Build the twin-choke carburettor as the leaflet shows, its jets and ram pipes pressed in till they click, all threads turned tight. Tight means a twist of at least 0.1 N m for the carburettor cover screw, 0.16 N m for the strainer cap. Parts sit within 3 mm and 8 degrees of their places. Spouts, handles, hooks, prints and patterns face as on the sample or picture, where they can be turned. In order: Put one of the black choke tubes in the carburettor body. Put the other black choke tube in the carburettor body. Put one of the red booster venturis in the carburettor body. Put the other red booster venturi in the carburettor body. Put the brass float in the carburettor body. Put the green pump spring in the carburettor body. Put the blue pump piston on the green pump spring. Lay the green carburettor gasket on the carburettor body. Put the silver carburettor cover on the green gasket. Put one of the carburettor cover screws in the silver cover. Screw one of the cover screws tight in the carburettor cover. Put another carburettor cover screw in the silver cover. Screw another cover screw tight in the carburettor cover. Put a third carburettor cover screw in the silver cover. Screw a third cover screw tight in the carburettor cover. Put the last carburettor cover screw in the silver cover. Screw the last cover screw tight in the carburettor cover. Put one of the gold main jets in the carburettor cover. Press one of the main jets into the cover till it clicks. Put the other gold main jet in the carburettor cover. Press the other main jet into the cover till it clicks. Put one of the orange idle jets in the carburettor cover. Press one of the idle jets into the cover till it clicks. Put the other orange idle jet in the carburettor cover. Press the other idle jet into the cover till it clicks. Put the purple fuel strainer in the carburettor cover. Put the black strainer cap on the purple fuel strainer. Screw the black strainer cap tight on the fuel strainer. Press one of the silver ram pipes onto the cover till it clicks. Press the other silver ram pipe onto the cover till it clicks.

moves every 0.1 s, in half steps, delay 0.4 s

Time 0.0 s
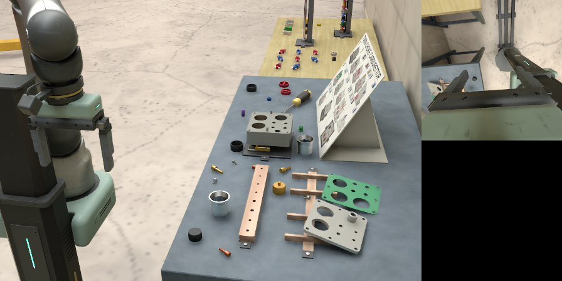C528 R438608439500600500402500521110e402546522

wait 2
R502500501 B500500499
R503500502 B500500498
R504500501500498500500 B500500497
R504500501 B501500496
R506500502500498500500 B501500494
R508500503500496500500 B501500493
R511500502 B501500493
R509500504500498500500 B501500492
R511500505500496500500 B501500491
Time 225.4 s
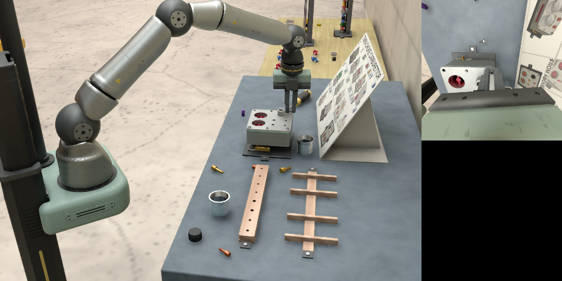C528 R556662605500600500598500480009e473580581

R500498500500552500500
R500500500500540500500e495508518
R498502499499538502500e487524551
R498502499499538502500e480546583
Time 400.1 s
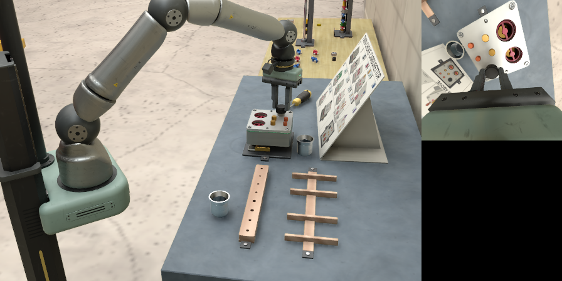C528 R548658601500600500420500560029e471571564

R501498503500604500500
R501498503498604499500
R502498501498604499500
R500498500500604500500
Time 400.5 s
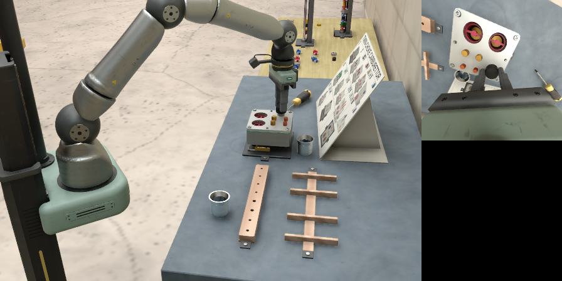C528 R548658601500600500487500599029e469571568

R500498500500604500500
R500498500498604499500
R500498500498604499500
R500498500500604500500
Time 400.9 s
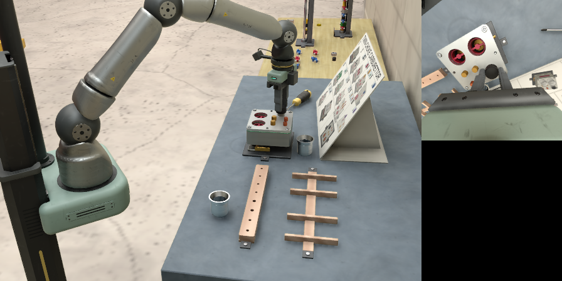C528 R548658601500600500562500579029e467571574

R500498500500606500500
R500498500500606500500
R498498499500606500500
R498500499500608500500
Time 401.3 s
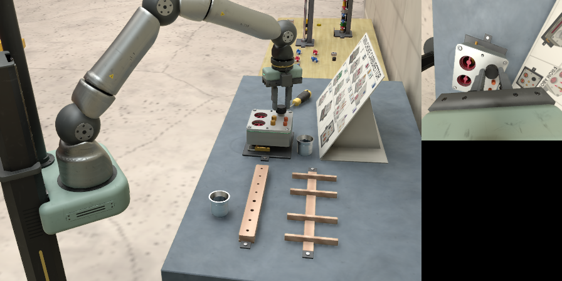C528 R548658601500600500599500511029e465571579

R499500502500602500500
R499500502500580500500
R497500501500558500500
R497500501499546502500
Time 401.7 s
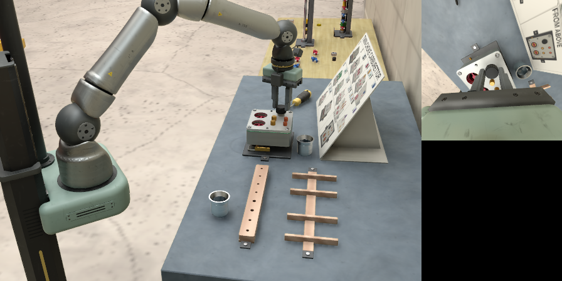C528 R548657601500600500578500437030e463573584

R499502502499544502500e495516528
R499502502500542500500e486530556
R499500502500526500500e487526547
hold
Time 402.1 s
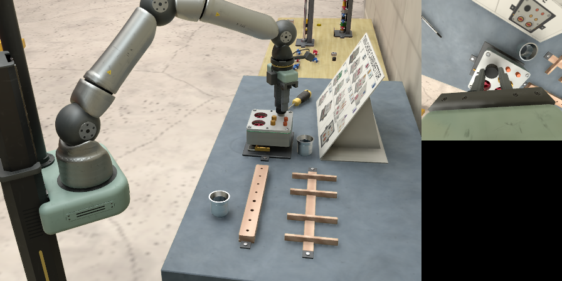C528 R548657601500600500534500406030e462574589

hold
R499500502500500500510
R499500502500500500507
hold
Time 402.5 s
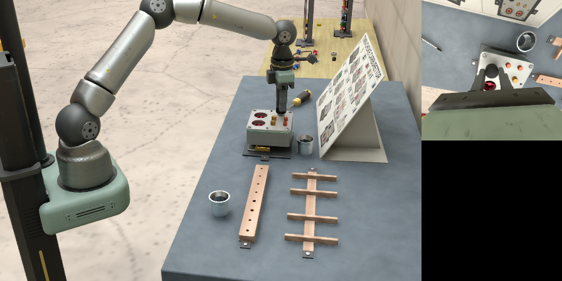C528 R548657601500600500512500401030e460578597

hold
hold
hold
R501488498
